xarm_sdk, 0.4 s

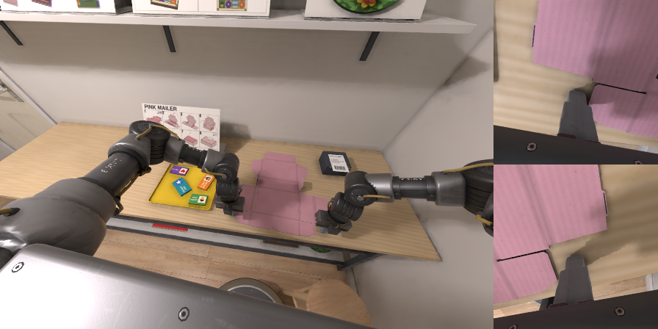R 428 -246 13, 0 0 -100, -1 -100 0, 0. L 426 141 13, 0 0 -100, 0 -100 0, 0. Base. Head 11 49. Camera 127 15 700, 65 13 -75, 19 -98 0
right.set_servo_cartesian([427.7, -246.3, 13.2, -179.8, 0.2, -0.4])
right.set_gripper_position(0)
left.set_servo_cartesian([426.3, 140.6, 12.6, 180.0, 0.0, -0.2])
left.set_gripper_position(0)
base.move(0.0, 0.0, 0.0)
head.move(11.2, 48.7)

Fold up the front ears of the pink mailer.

right.set_servo_cartesian([427.3, -238.1, 12.8, -179.8, 0.2, -0.3])
right.set_gripper_position(10)
left.set_servo_cartesian([425.8, 137.4, 12.6, 180.0, 0.0, -0.2])
left.set_gripper_position(3)
base.move(0.1, 0.0, 0.0)
